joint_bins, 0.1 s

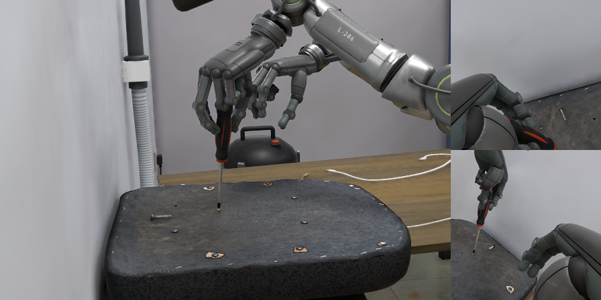R joints 48 12 81 48 -67 -18, 828 -82 374, 27 41 -87, 70 54 47, 44, tips 18 24 148, 28 86 149, 8 86 149, -12 48 79, -26 47 71. L joints 68 6 61 -17 -95 43, 888 182 412, 9 2 -100, -82 -56 -8, 19, tips 17 -37 147, 28 -72 148, 7 -75 149, -12 -50 67, -26 -50 61. Torso joints 480. Camera 677 1450 672, 16 -96 -23, -99 -15 -4

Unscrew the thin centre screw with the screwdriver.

128 128 128 128 128 128 99 128 128 128 128 128 128 128 128 128 128 128 128 128 128 128 134 126 116 123 123 146 10 128 128 128 128 128 128 128 128 128 127 127 128 128 128 128 128
